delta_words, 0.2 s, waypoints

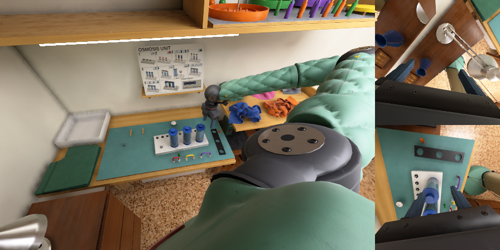R 130 614 605, 0 100 0, 49 0 -87, 64. L -643 325 -113, 0 100 0, 73 0 68, 110. Base. Head -43 46. Camera 839, 0 72 69, 100 0 0

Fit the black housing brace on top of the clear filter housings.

R right 58 down 34 near 16 ccw 47 L left 1 away 1 B500500500 E505498
